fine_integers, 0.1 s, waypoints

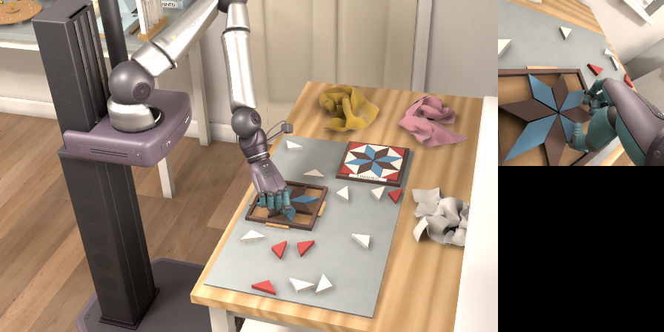R 445 -37 20, 2 1 -100, 70 -71 1, 22, tips 16 21 106, 17 72 108, 6 43 74, -10 40 66, -22 40 59. Base. Camera 891 -1338 1123, -30 76 -57, 94 32 -7
44520,-3686,2018,29040,11963,286,2157,1633,2119,10649,1664,7218,10795,648,4334,7381,-1016,4004,6553,-2184,3958,5902,0,0,0

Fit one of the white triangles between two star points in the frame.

44073,-5025,3770,29045,11958,337,2158,1626,2110,10649,1621,7195,10786,649,4336,7401,-949,4000,6502,-2168,3956,5904,14,-41,2
